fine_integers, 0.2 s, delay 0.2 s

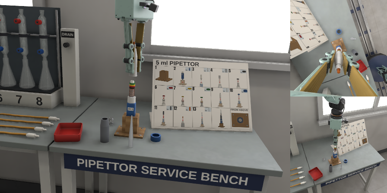R 687 469 265, 1 0 -100, -50 -86 -1, 25. Base. Camera 834 -448 430, -10 95 -29, 99 12 5
68704,46903,26512,-30271,8148,-152,2507,0,0,0

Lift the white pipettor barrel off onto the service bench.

72264,44691,27734,-30336,8167,-45,2063,17,-4,2
